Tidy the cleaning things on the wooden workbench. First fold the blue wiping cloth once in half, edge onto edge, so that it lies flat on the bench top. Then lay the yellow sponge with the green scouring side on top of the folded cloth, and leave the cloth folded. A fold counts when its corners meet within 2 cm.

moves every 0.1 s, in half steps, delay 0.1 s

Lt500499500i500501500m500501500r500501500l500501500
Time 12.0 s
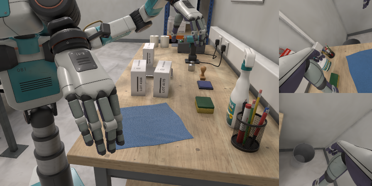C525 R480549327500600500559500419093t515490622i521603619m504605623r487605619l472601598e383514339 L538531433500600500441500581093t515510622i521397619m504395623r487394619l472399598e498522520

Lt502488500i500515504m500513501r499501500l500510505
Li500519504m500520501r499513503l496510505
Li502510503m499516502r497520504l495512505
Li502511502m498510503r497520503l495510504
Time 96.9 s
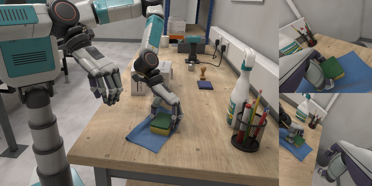C525 R475557374500600500589500454042t515519622i521576623m504576623r488576619l472578607e383510338 L519596400488597477411500546060t516491623i521417623m504415623r487418620l472419606e511502489

Lt499507499i500490499r500487499
Lt500503499i500496499r500494499
Lt500501500r500499500
Lm500499500
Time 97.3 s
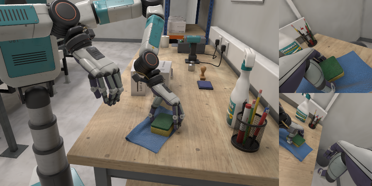C525 R475557374500600500589500454042t515519622i521576623m504576623r488576619l472578607e383510338 L519596400488597477411500546074t515497622i521408622m504409623r487407619l472408603e511502489

L500488500
L500470500
L498452501
L497438504
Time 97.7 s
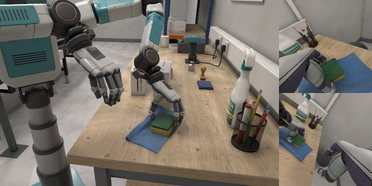C525 R475557374500600500589500454042t515519622i521576623m504576623r488576619l472578607e384510338 L519590400488597477411500546074t515497622i521408622m504408623r487407620l472408603e510500492

L501426513
L501416527
L500410537
R498498501 L498406542
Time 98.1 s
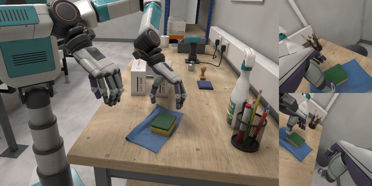C525 R475557374500600500589500455042t515519622i521576623m504576623r488576619l472578607e384510338 L520572405488596476411500545074t515497622i521408622m504408623r487408620l472408603e505497505

R498498501 L498418538
R499500498 L498440526
L499464514
R499498498 L500484504
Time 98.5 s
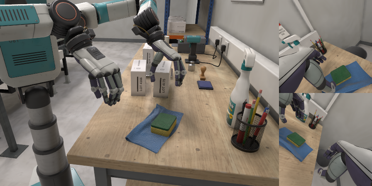C525 R475557374500600500589500454042t515519622i521576623m504576623r488576619l472578607e384510338 L519559411488596476411500546074t515497622i521408622m504408623r487408620l472408603e501503516

hold
L501498502
hold
hold
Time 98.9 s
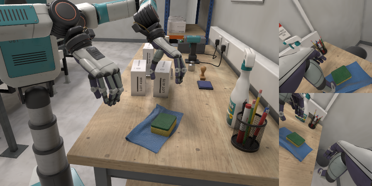C525 R475557374500600500589500454042t515519622i521576623m504576623r488576619l472578607e383510338 L519558411488597477411500546074t515497622i521408622m504408623r487408620l472408603e501504517

hold
hold
hold
R499500503 L496500502
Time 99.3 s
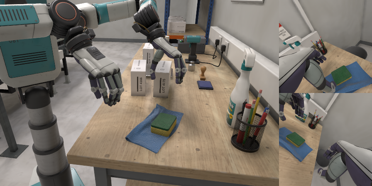C525 R475557373500600500589500454042t515519622i521576623m504576623r488576619l472578607e384510338 L519558411488597477411500546074t515497622i521408622m504408623r487408620l472408603e501504517

hold
R500500500
hold
hold
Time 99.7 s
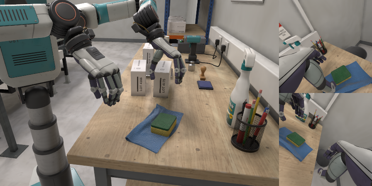C525 R475557374500600500589500454042t515519622i521576623m504576623r488576619l472578607e383510338 L519558411488597477411500546074t515497622i521408622m504408623r487408620l472408603e501504517

hold
hold
R500500500
L497498499
hold
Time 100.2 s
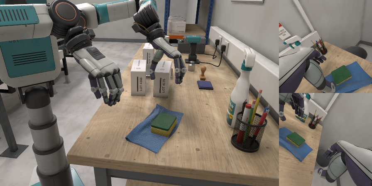C525 R475557374500600500589500454042t515519622i521576623m504576623r488576619l472578607e383510338 L519558411488597477411500546074t515497622i521408622m504408623r487408620l472408603e501504517

hold
L500500500
hold
hold
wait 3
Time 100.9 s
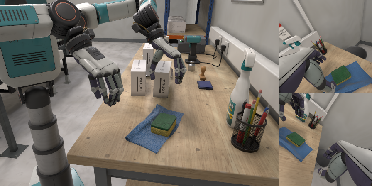C525 R475557374500600500589500454042t515519622i521576623m504576623r488576619l472578607e384510338 L519558411488597477411500546074t515497622i521408622m504408623r487408620l472408603e501504516

hold
